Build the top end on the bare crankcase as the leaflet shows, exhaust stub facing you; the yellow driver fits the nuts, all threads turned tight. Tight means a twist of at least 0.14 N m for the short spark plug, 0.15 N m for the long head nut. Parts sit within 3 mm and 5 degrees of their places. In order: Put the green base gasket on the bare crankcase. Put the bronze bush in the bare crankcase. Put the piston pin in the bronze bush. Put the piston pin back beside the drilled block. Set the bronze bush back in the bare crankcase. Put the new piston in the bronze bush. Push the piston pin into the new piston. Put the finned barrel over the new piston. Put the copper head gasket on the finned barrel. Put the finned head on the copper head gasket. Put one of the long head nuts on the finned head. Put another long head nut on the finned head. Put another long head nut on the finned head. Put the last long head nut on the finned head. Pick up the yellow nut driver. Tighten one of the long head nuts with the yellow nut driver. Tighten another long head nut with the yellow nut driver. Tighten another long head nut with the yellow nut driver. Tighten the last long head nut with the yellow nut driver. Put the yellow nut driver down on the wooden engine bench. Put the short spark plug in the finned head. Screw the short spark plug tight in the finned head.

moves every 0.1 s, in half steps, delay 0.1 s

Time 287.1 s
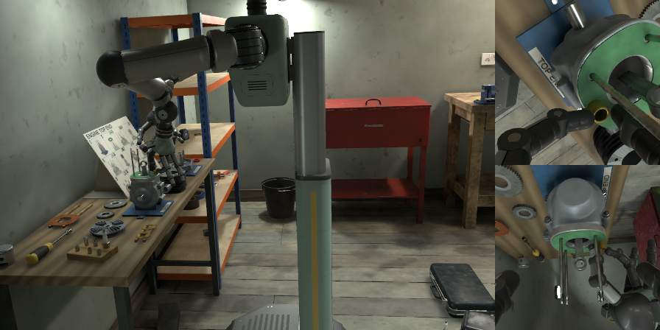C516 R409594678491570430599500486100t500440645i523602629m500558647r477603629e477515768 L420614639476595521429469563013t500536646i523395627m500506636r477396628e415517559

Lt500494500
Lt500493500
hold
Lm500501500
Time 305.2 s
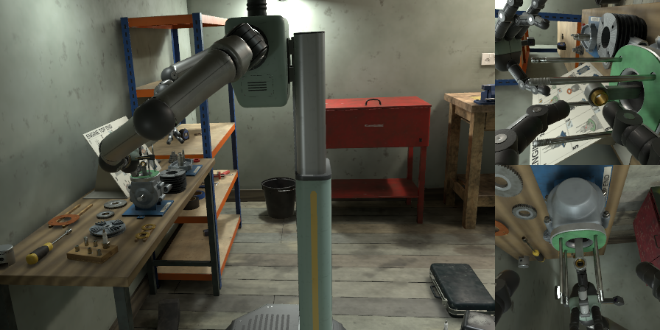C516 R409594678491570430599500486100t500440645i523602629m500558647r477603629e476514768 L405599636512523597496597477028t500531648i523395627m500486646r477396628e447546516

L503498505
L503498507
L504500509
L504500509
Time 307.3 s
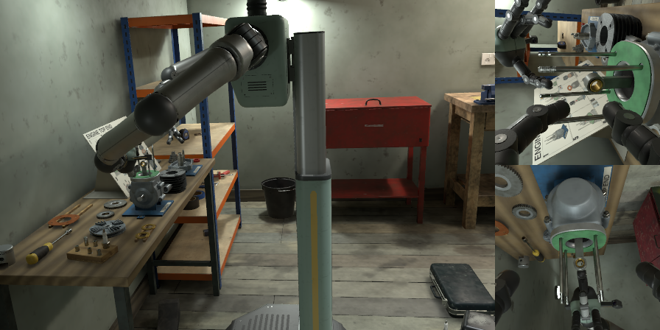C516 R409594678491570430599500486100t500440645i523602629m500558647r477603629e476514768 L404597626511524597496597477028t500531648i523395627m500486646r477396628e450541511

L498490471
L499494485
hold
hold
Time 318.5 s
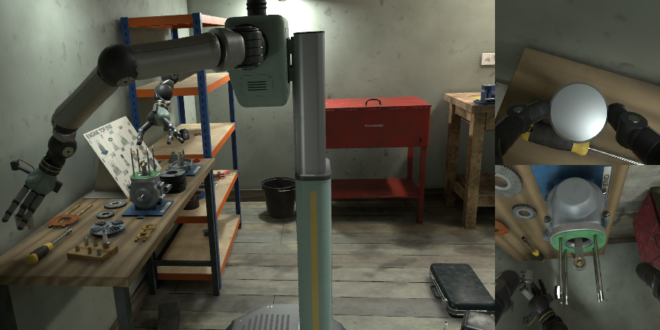C516 R409594678491570430599500486100t500440645i523602629m500558647r477603629e476514768 L339614565442581494491501600045t500533645i523422645m500471646r477422645e428512527

L562444569500506498500
L562444569500506500500
L562442571500506500500e495466511
L562442571500504500500
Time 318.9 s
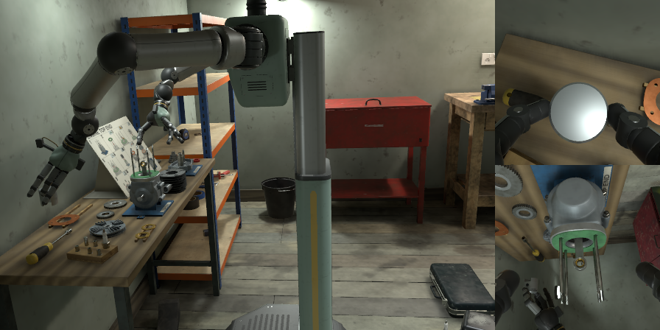C516 R409594678491570430599500487100t500440645i523602629m500558647r477603629e476514768 L352602580442581497495501600045t500533645i523422645m500471646r477422645e428505526

L562442571500504498500
L562442571500506498500
L562444569498506500500
L562442569498506500500
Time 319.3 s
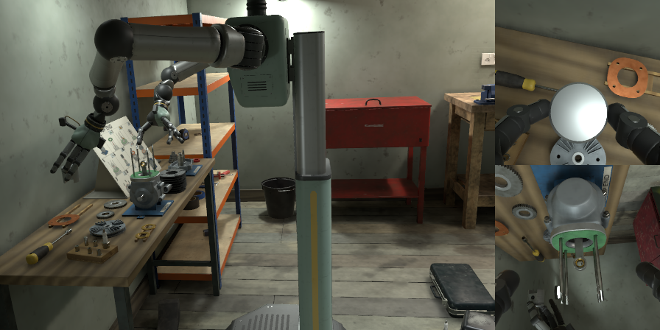C516 R409594678491570430599500487100t500440645i523602629m500558647r477603629e476514768 L365589595442581499500501600045t500533645i523422645m500471646r477422645e426498531

L564442572500504500500
L564442572500504500500e481454559
L565444574500506498500e484436572
L565452576500506498500e492414590
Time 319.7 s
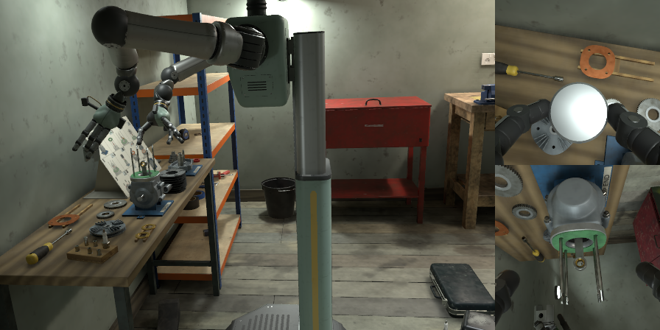C516 R409594678491570430599500487100t500440645i523602629m500558647r477603629e476514768 L378577610442581502504501600045t500533645i523422645m500471646r477422645e422487543

L568462579500506500500e497416604
L570474579500506500500e503430613
L572490580500506500500e504450612
L574504580500506500500e509460623
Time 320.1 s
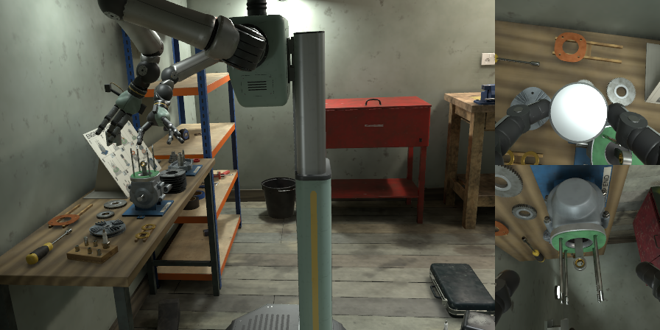C516 R409594678491570430599500487100t500440645i523602629m500558647r477603629e476514768 L393572628441581504508501600045t500533645i523422645m500471646r477422645e423471566

L572514580500506500500e515472626
L566522572e522480620
L546538549500504500500e513506589
L527550526e498530557
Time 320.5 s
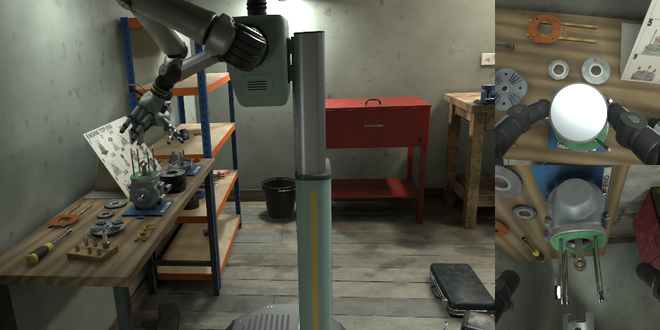C516 R409594678491570430599500487100t500440645i523602629m500558647r477603629e476514768 L406577643441581505511502599045t500533645i523422645m500471646r477422645e426467592

L511548507e489536530
L503534497
L501514496
hold
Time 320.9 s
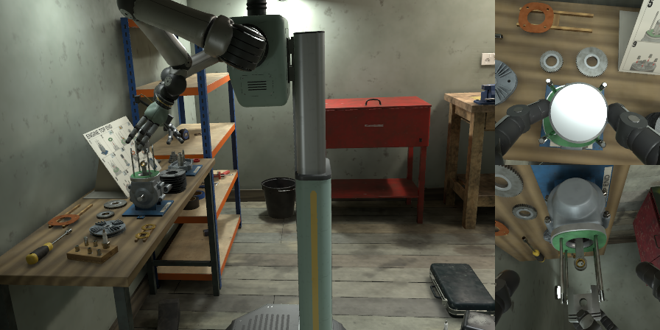C516 R409594678491571430599500487100t500440645i523602629m500558647r477603629e476514768 L407585644442581506512501599045t500533645i523422645m500471646r477422645e425473596

hold
hold
L501508494500498498500
L498520491
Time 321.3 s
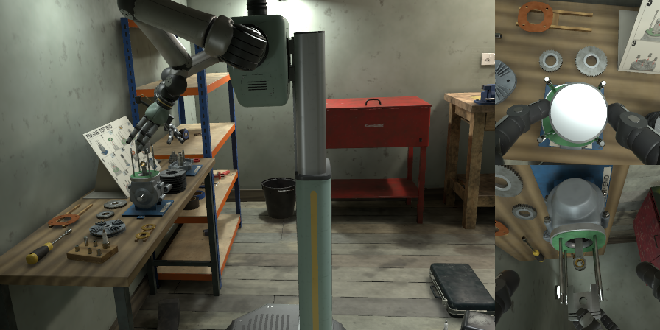C516 R409594678491570430599500486100t500440645i523602629m500558647r477603629e476514768 L407586644442581506511501599045t500533645i523422645m500471646r477422645e424474596

L497526493500498498500
L501524496
L504514499
hold
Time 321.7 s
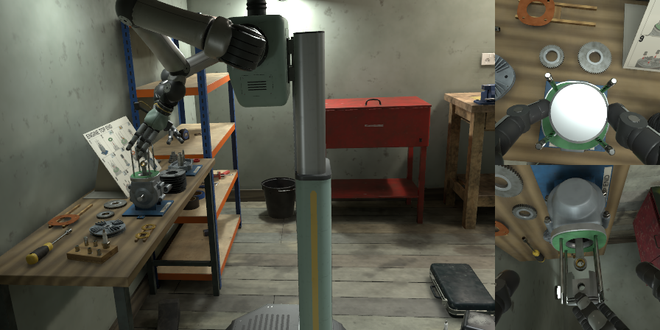C516 R409594678491570430599500486100t500440645i523602629m500558647r477603629e476514768 L406591643443582505510501599045t500533645i523422645m500471646r477422645e423477597

L503498497
hold
hold
hold
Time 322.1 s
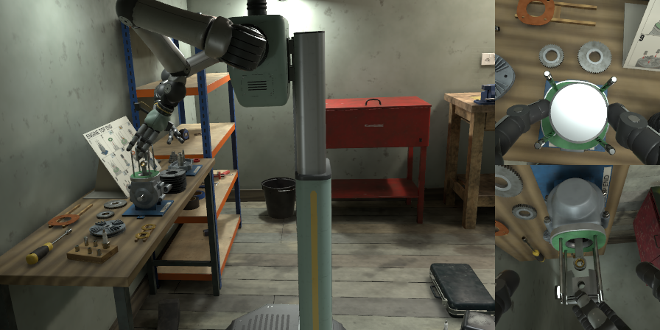C516 R409594678491570430599500486100t500440645i523602629m500558647r477603629e476514768 L406591643443582505511501599045t500533645i523422645m500471646r477422645e423477597

L501498496
hold
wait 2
L500500498
hold
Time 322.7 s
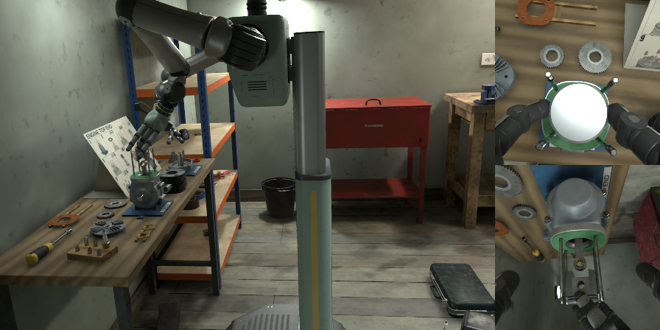C516 R409594678491570430599500486100t500440645i523602629m500558647r477603629e476514768 L406591643443582505510501599045t500533645i523422645m500471646r477422645e423478597

L502502498498500500500
L504502499
L502504498
L503508497
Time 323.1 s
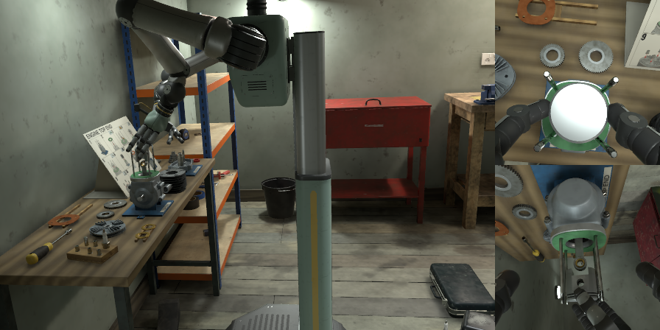C516 R409594678491570430599500486100t500440645i523602629m500558647r477603629e476514768 L406592643443582504510502599045t500533645i523422645m500471646r477422645e423478598

L503510497
L502508498
L502506498
L502508498
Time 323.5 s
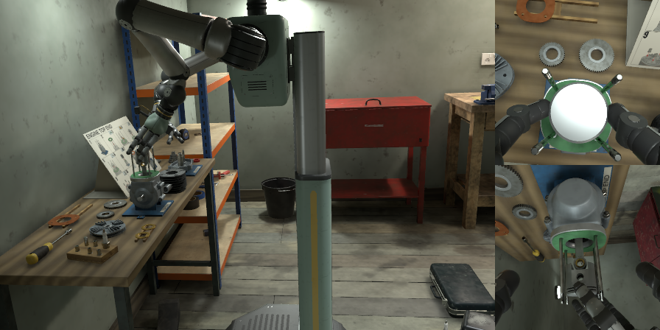C516 R409594678491570430599500486100t500440645i523602629m500558647r477603629e476514768 L406595643443582504511502599045t500533645i523422645m500471646r477422645e422480598

L502510498
L502508498
L503508497
L501508496
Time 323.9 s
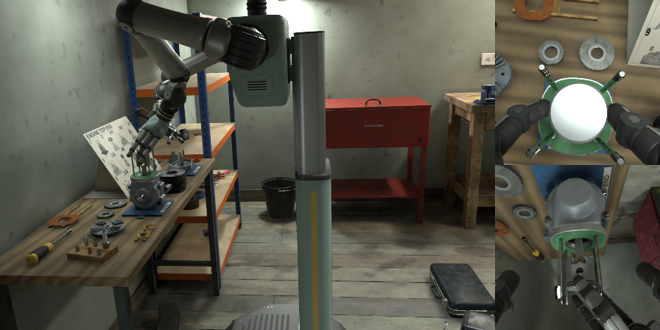C516 R409594678491570430599500486100t500440645i523602629m500558647r477603629e476514768 L406597643443582504510502599045t500533645i523422645m500471646r477422645e422482599

L500508498
L502508498
L504508499
L502508498
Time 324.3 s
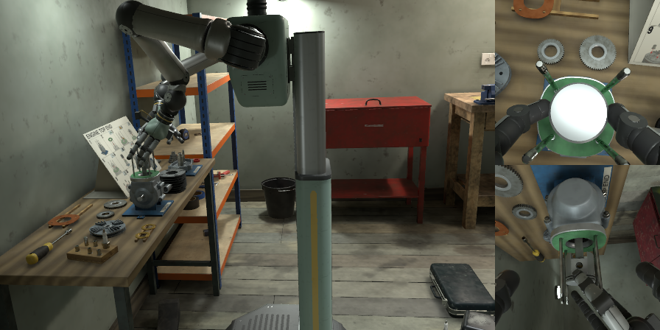C516 R409594678491570430599500486100t500440645i523602629m500558647r477603629e476514768 L406599643443582504511502599045t500533645i523422645m500471646r477422645e421484600

L501508496
L501508496
L502508498
L502506498
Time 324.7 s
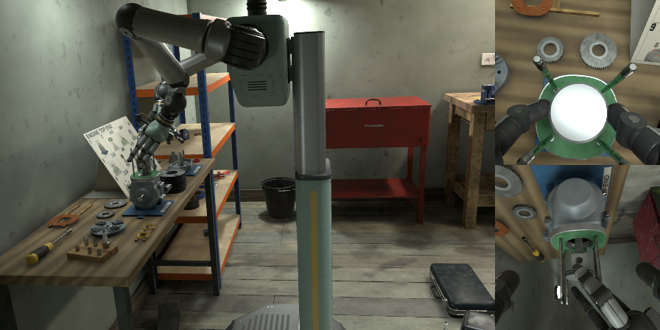C516 R409594678491570430599500486100t500440645i523602629m500558647r477603629e476514768 L406601643443582504511502599045t500533645i523422645m500471646r477422645e421486600

L503498497
hold
hold
L502498498
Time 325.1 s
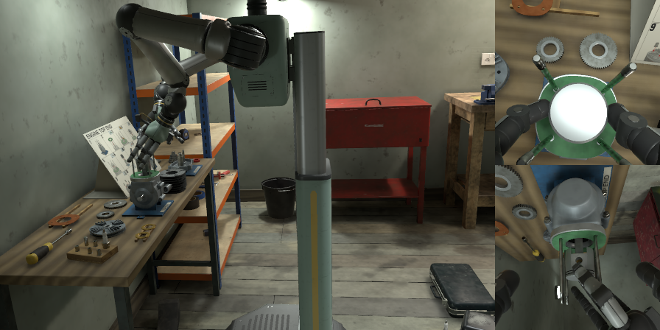C516 R409594678491570430599500486100t500440645i523602629m500558647r477603629e476514768 L406601643443582505511502599045t500533645i523422645m500471646r477422645e421485600

hold
hold
Lt500493499m500510498
Lt500499500m500502500
Lt500501500m500499500
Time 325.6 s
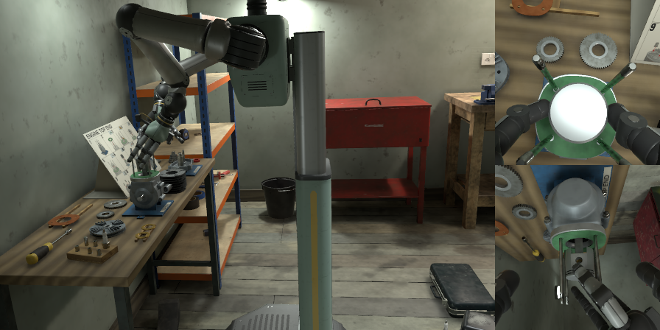C516 R409594678491570430599500486100t500440645i523602629m500558647r477603629e476514768 L406601643443582504511502599045t500533645i523422645m500470647r477422645e421485600

hold
Lt500501500
Lt500501500m500499500
Lt500504500m500496500
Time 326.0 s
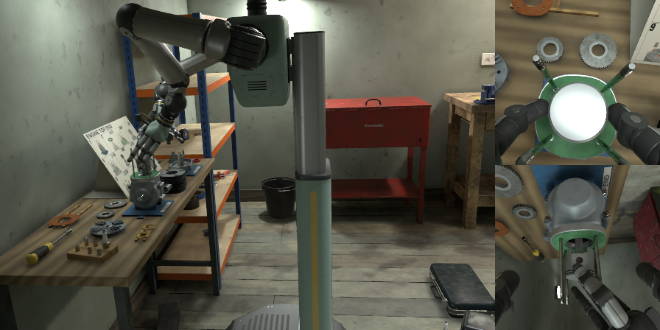C516 R409594678491570430599500486100t500440645i523602629m500558647r477603629e476514768 L406601643443582504511502599049t500535645i523422645m500468647r477422645e421485600

Lt500505500m500496500
Lt500504500i500495498m500496500r500496498
Lt500501500i500486492r500486492
Li500486492m500499500r500483491
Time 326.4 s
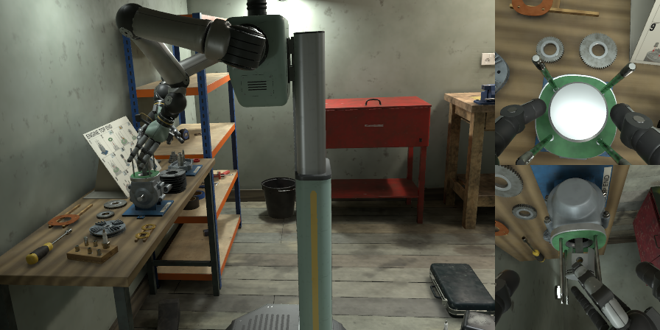C516 R409594678491570430599500486100t500440645i523602629m500558647r477603629e476514768 L406601643443582504511502599056t500538645i523419644m500465647r477420644e421485600

Li500487492r500484490
L502494498i500488491r500489492
L502480498i500491493
L501462496i500496496r500497498
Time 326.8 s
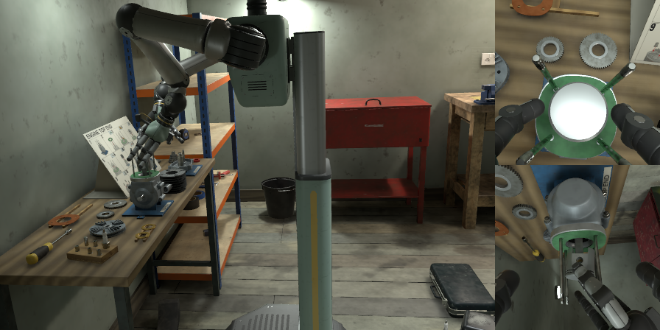C516 R409594678491570430599500486100t500440645i523602629m500558647r477603629e476514768 L406600643443582504511502599057t500538645i523403634m500464647r477403634e421484600

L501444496i500496496r500496496
L503440497i500497497
L502450498r500496497
L502466498
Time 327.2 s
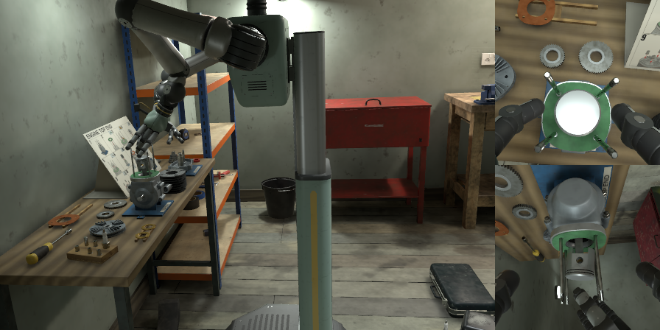C516 R409594678491570430599500487100t500440645i523602629m500558647r477603629e476514768 L406589643443582505511502599057t500538645i523399630m500464647r477400631e423476596

L502482498
hold
hold
L500498484508488500500t500499500m500501500
